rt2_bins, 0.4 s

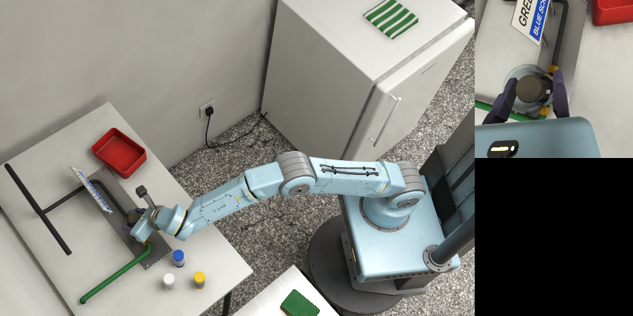R 840 -11 106, 62 -49 -61, -61 -79 0, 53. Base. Camera 707 643 1583, -11 -48 -87, -99 13 5

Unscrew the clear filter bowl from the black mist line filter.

0 138 127 129 128 129 212 100 128 128 128
